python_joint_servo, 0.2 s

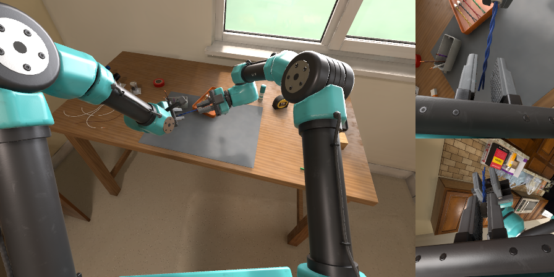R joints -4 56 72 59 75 -155, 679 -7 153, -17 96 -23, -80 -27 -53, 11. L joints -12 37 121 -20 -24 120, 657 83 140, 65 -51 -57, -74 -27 -61, 21. Camera 48 -4 696, 66 -3 -75, -5 -100 0
right.servo_j([-0.078, 0.978, 1.258, 1.034, 1.314, -2.705])
right.gripper.move(0.011)
left.servo_j([-0.212, 0.651, 2.114, -0.350, -0.423, 2.098])
left.gripper.move(0.021)

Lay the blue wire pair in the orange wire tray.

right.servo_j([-0.078, 0.979, 1.256, 1.033, 1.318, -2.917])
right.gripper.move(0.000)
left.servo_j([-0.199, 0.645, 2.113, -0.437, -0.387, 2.191])
